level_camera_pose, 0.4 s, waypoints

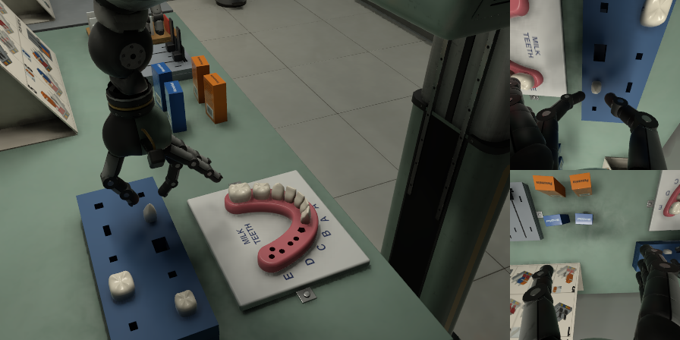R -213 328 876, 0 100 0, 43 0 -90, 126, tips 0 -75 145, 23 74 147, 0 74 147, -23 74 147. L -160 493 584, 1 100 0, -92 1 -40, 29, tips 0 24 145, 23 -102 129, 0 -23 147, -23 -100 131. Base. Camera 599, 0 61 79, 100 0 0
R447582469500600500543500410126t500500500i500500500m500500500r500500500 L460623396501600500408501460029t500500500i500500500m500500500r500500500 B500500500

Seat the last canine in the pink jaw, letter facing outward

L459632396501600500408501460029r500497497
